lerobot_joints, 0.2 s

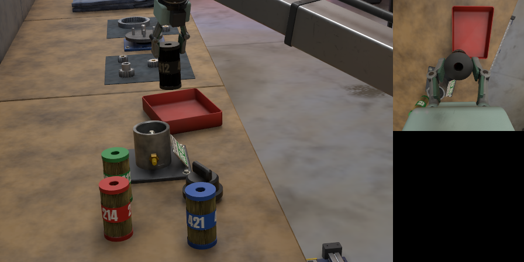R joints -34 101 239 239 -6 -82 -162, 887 539 216, 33 9 -94, 28 -96 0, 53. Torso joints 618. Base. Camera -599 632 646, 91 -9 -40, -12 -99 -3
{"j1.pos": -34.2, "j2.pos": 101.2, "j3.pos": 239.2, "j4.pos": 239.2, "j5.pos": -6.2, "j6.pos": -82.0, "j7.pos": -162.3, "grip.pos": 55, "t1.pos": 618.3, "forward.pos": 0.0, "left.pos": 0.0, "turn_left.pos": 0.0}

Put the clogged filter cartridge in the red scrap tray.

{"j1.pos": -31.5, "j2.pos": 99.0, "j3.pos": 255.6, "j4.pos": 255.6, "j5.pos": -6.3, "j6.pos": -79.4, "j7.pos": -161.7, "grip.pos": 45, "t1.pos": 618.3, "forward.pos": -0.1, "left.pos": 0.0, "turn_left.pos": 0.0}
